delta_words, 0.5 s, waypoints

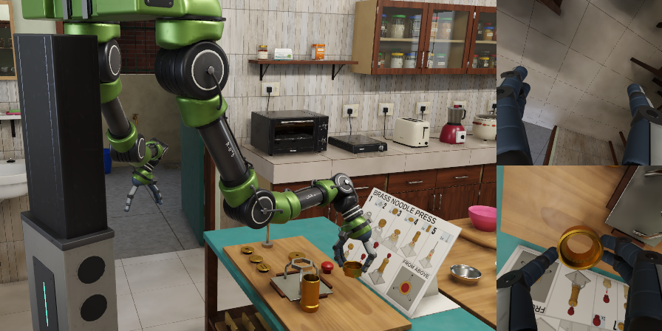R 330 639 1306, 1 100 1, -79 0 62, 52, tips 0 -35 145, 12 35 146, -12 35 146. L -415 656 1850, 0 100 0, -73 0 -69, 126, tips 0 75 145, 12 -74 147, -12 -74 147. Base. Camera 774, 1 25 97, 100 -2 0

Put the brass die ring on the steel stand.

R left 118 up 45 away 56 cw 4 tipleft 1 close 15t500513497i500489498m500489498 L right 0 B500500500
